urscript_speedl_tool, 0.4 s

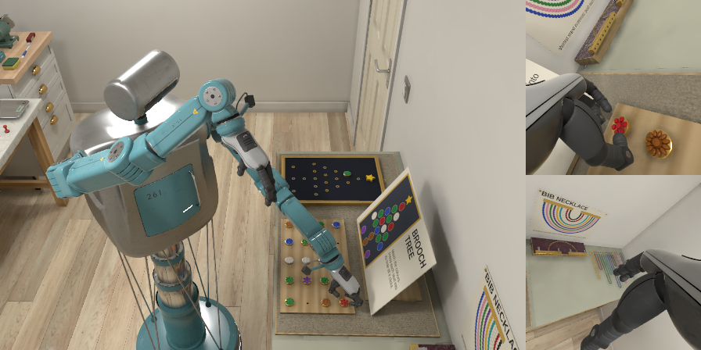R -36 766 852, 0 100 0, 61 0 -79, 96, tips 15 -12 123, 21 106 124, 4 106 125. L 223 1353 945, 0 100 0, -80 0 60, 23, tips 16 -21 107, 17 -73 108, 6 -44 74. Base. Camera 1386, -2 65 76, 100 3 0

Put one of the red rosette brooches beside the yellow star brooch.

speedl(in_tool([0.000, 0.000, 0.000, 0.00, 0.00, 0.00]), a=5) # right
rq_move(0) # right
set_thumb([0.000, 0.000, 0.000]) # right
set_index([0.000, 0.000, 0.000]) # right
set_middle([0.000, 0.000, 0.000]) # right
speedl(in_tool([-0.001, -0.004, 0.040, 0.00, 0.00, 0.00]), a=5) # left
rq_move(208) # left
set_thumb([0.003, -0.009, 0.000]) # left
set_index([0.003, 0.012, 0.000]) # left
set_middle([0.000, 0.000, 0.000]) # left
set_base([0.000, 0.000, 0.000])
